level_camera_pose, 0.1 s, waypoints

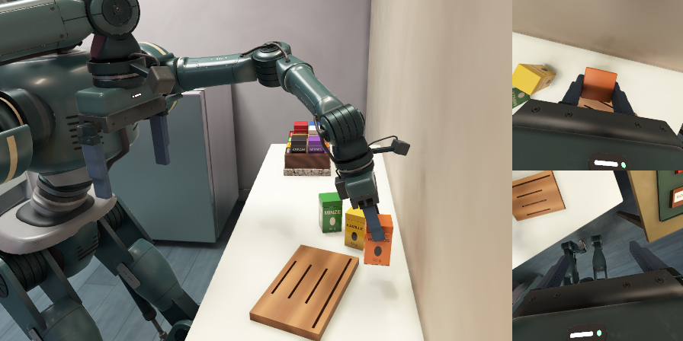R -177 226 559, 0 100 0, -45 0 -89, 110. L 204 429 727, 32 95 -6, -18 -1 -98, 47. Base. Camera 557, -2 39 92, 100 5 0
R456557390500600500455500411110 L551607432532595494482499402047 B500500500

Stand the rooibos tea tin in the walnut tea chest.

R456556390 L550592460527596501511498401041 B499500499
